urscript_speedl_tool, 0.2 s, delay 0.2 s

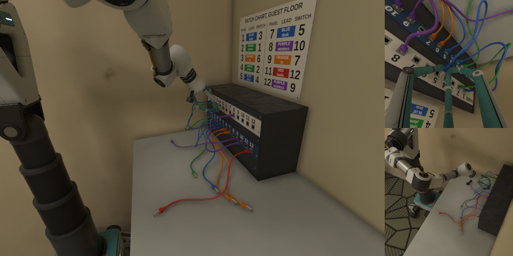R 82 255 789, 48 77 43, -60 -6 79, 7, tips 0 -21 198, 4 2 199, -4 1 200. Base. Camera 1262, -3 40 92, 100 6 0

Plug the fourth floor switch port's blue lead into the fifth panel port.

speedl(in_tool([0.000, -0.014, 0.009, 0.00, 0.03, 0.00]), a=5)
rq_move(239)
set_thumb([0.000, 0.000, 0.000])
set_index([0.000, 0.000, 0.000])
set_middle([0.000, 0.000, 0.000])
set_base([0.000, 0.000, 0.00])
